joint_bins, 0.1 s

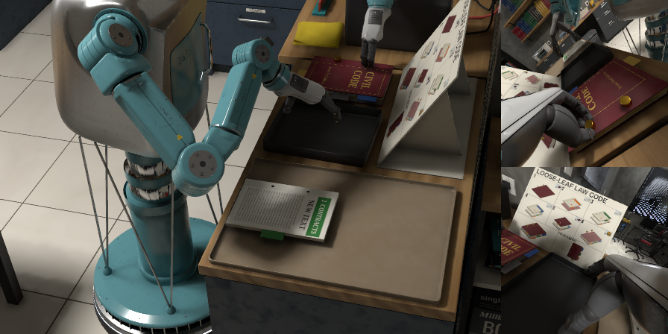R joints 56 25 -61 129 24 -95 84, 443 -20 103, 1 33 -94, 100 -3 0, 96, tips 15 -12 123, 21 106 124, 4 106 125. L joints 83 59 -86 77 120 -67 -78, 511 328 45, -2 2 -100, -9 100 2, 10, tips 13 -35 124, 24 -61 125, 6 -59 124. Torso joints 256. Base. Camera 806 -1446 1143, -27 73 -63, 95 30 -5

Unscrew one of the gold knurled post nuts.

128 128 128 128 128 128 128 255 128 128 128 128 128 128 128 128 128 129 138 123 148 106 153 178 0 128 126 128 128 129 128 128 130 128 128 128 128 128
